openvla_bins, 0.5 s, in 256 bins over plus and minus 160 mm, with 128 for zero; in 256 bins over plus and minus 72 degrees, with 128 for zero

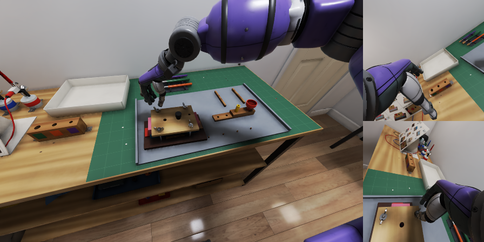R -90 -65 445, 0 67 74, -92 -28 26, 21, tips 15 29 125, 21 65 126, 4 65 125, -13 65 122. L -433 -88 202, 0 67 74, 24 72 -65, 96, tips 15 12 123, 21 -106 124, 4 -106 125, -13 -107 122. Base. Head -14 48. Camera 419, 0 -67 -74

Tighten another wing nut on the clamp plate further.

133 129 128 128 74 68 54 128 128 128 128 128 128 128 128 128 128 128 128 128 128 128 128 128 128 255 128 128 128 128 128 128 128 128 128 128 128 128 128 128 128 128 128
